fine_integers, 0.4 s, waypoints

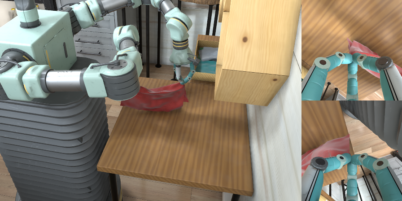R 303 100 160, -18 20 -96, -69 67 27, 0, tips 0 -9 145, 5 4 144, -6 5 143. L 544 168 161, 14 -5 -99, -25 -97 1, 0, tips 0 9 145, 6 -3 144, -8 -3 145. Base. Camera 621 -846 846, -16 77 -62, 98 21 0
30336,9992,15988,11769,-27874,-3899,0,0,-942,14518,453,352,14389,-649,470,14349,54447,16784,16132,30768,-3856,2245,0,0,877,14483,570,-296,14374,-808,-292,14481,0,0,0

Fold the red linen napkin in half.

30733,8103,14154,11603,-27914,-4741,0,0,68,13986,-641,-334,13658,348,-212,13721,54980,14445,14346,30789,-3724,2275,0,0,70,14067,-508,272,13707,581,360,13596,4,-12,-1
